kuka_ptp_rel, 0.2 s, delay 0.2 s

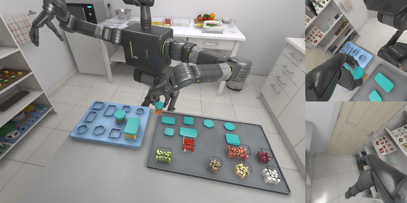R joints 121 64 -71 110 -98 110 -121, 412 -336 370, 0 0 -100, 94 -34 0, 96, tips 15 -12 123, 21 106 124, 4 106 125, -13 107 122, -28 104 102. L joints 92 80 -80 118 123 -76 -54, 335 274 156, 0 1 -100, -1 100 1, 38, tips 16 -20 124, 24 -72 125, 5 -73 125, -10 -43 56, -22 -42 51. Torso joints 277. Base. Camera 832 528 644, -66 -39 -65, -51 86 0

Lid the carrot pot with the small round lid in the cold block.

R: PTP_REL {A1 -0.14, A2 0.09, A3 -0.05, A4 0.17, A5 -0.03, A6 -0.11, A7 0.09}
L: PTP_REL {A1 -0.65, A2 -6.29, A3 -3.33, A4 1.74, A5 -4.38, A6 4.52, A7 3.72}
L: GRIP(22.6)
SET_torso({t1 1.1})
